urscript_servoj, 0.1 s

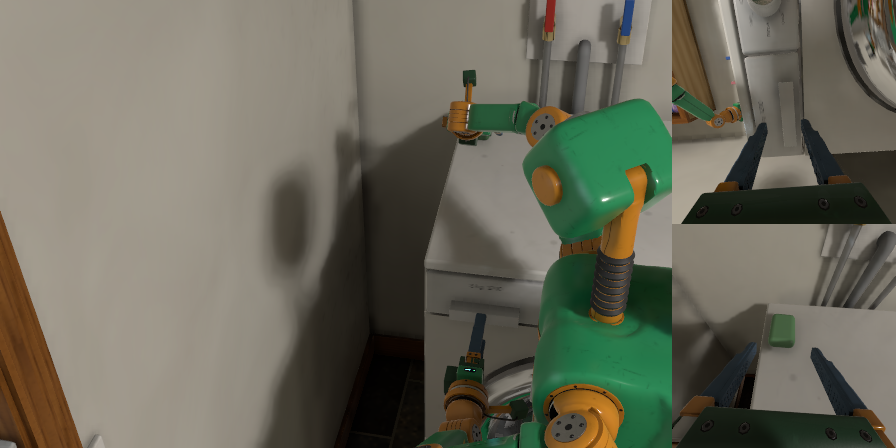R joints -23 126 -17 66 81 -55 -89, 295 -666 903, -2 -82 -57, -100 3 -1, 80. L joints 63 2 -123 91 -94 -34 -114, 231 -226 762, -1 -100 1, -1 -1 -100, 49. Torso joints 623. Camera 133 900 1827, 23 -77 -59, -97 -25 -6
servoj([-0.4042, 2.1933, -0.2987, 1.1469, 1.4089, -0.9643, -1.5615]) # right
rq_move(0) # right
servoj([1.0997, 0.0406, -2.1515, 1.5900, -1.6419, -0.5900, -1.9871]) # left
rq_move(99) # left
set_torso([0.623])

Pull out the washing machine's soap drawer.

servoj([-0.4045, 2.1933, -0.2979, 1.1454, 1.4102, -0.9654, -1.5641]) # right
servoj([1.0996, 0.0402, -2.1518, 1.5888, -1.6425, -0.5905, -1.9861]) # left
